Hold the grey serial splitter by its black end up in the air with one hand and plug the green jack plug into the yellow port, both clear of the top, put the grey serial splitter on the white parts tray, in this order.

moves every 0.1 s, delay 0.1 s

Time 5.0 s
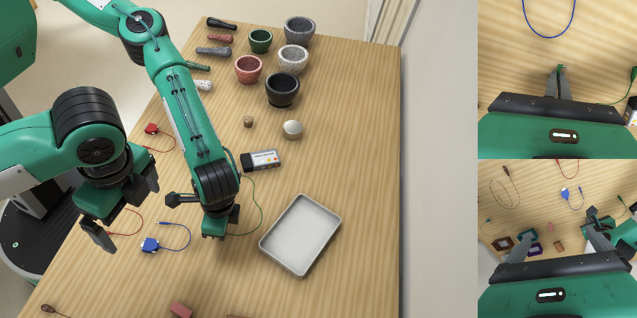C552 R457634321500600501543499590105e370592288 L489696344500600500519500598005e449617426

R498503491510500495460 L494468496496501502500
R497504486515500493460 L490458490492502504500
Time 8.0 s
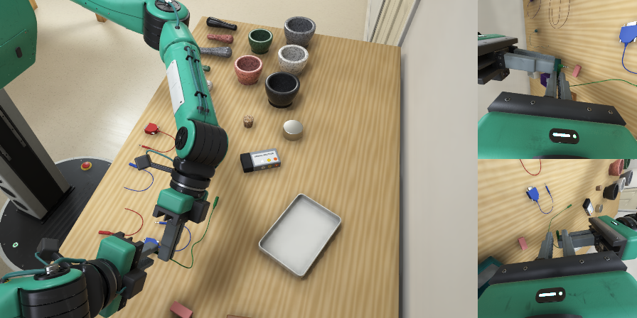C552 R461658317529574561532432566018e351622280 L466659313468567433529574560005e457620441

R502504506
R500501503
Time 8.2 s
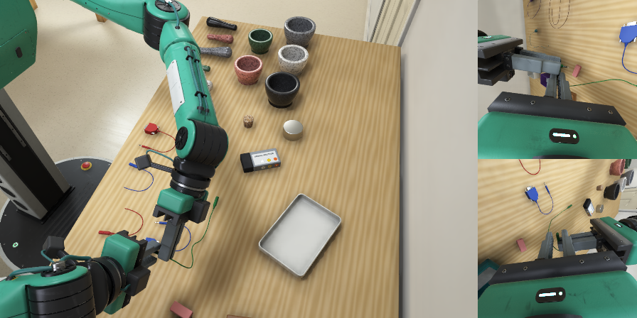C552 R462660318529574561532432566018e352622280 L466659313468567433529574560005e457620441

hold
R499499501500500500482
hold
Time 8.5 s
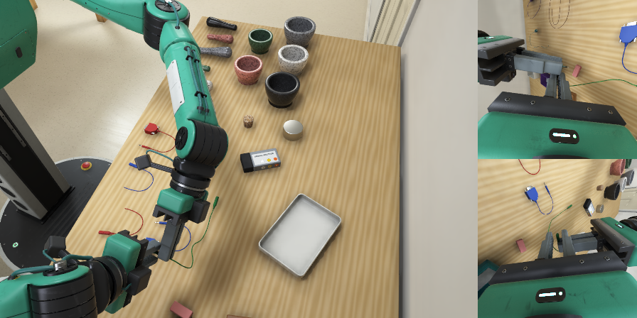C552 R462660318529574561532432566018e352622280 L466659313468567433529574560005e457620441

hold
hold
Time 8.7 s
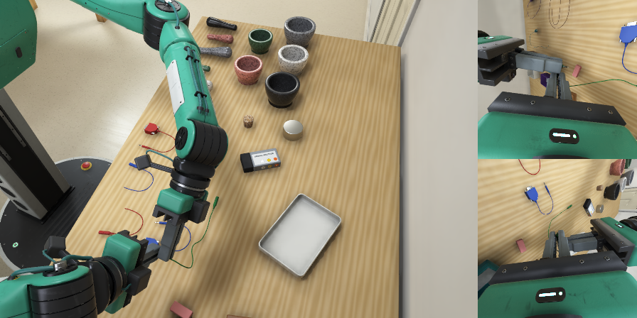C552 R462660318529573561532432566005e352622280 L466659313468567433529574560005e457620441

hold
hold
L499498502500500500515
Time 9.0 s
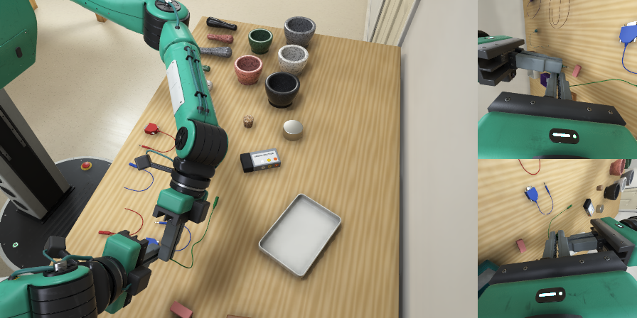C552 R462660318529573561532432566005e352622280 L466659313468567433529574560005e457620441

hold
hold
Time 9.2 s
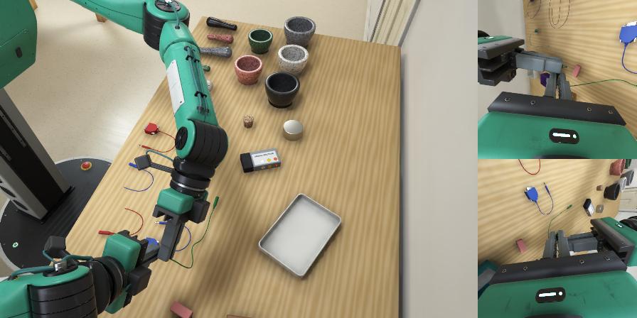C552 R462660318529573561532432566005e352622280 L466659313468567433529574561017e457620441

hold
L501498504
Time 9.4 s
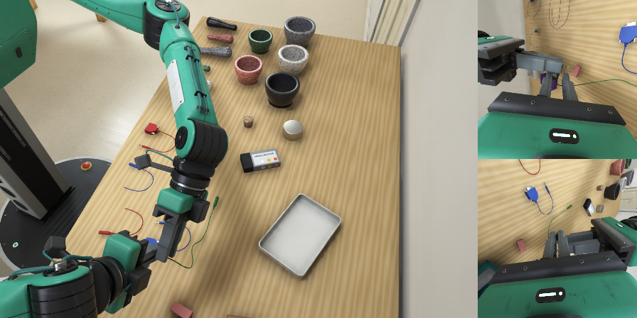C552 R462660318529573561532432566005e352622280 L466659314468567433529574561020e457620441

L503495510
L509495521503498499500
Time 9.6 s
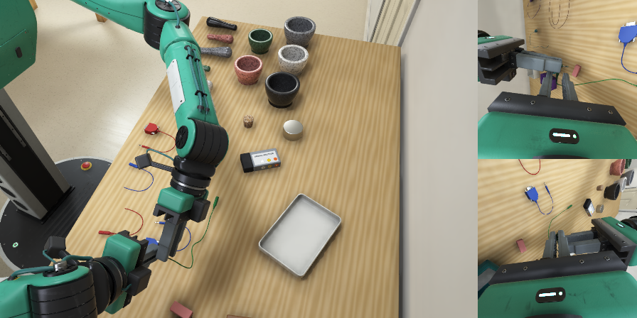C552 R462660318529573561532432566005e352622280 L467658315468567433529574561020e458620442

L516499535508495497500e513485524
L522506546513491494540e515479531
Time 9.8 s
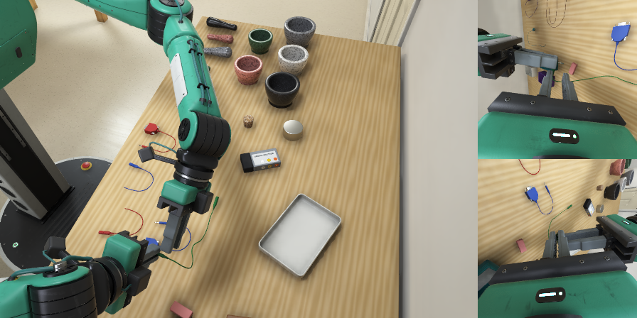C552 R462660318529573561532432566005e352622280 L470658321472571436528570565020e461617448

L525514553518488492540e513474531
L526520555520486490540e510475526
